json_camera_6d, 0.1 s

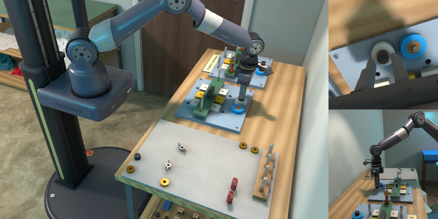R 326 -67 1193, 0 78 62, -41 57 -71, 31. Base. Camera 1531, 1 -79 -62
{"arm": {"position": [0.326, -0.067, 1.193], "rotation": [0.910, 0.256, -0.326, -0.415, 0.568, -0.711], "gripper": 0.031}, "base": [0.000, 0.000, 0.000]}

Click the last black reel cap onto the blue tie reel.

{"arm": {"position": [0.318, -0.094, 1.164], "rotation": [0.910, 0.256, -0.326, -0.415, 0.568, -0.711], "gripper": 0.031}, "base": [0.000, 0.000, 0.000]}
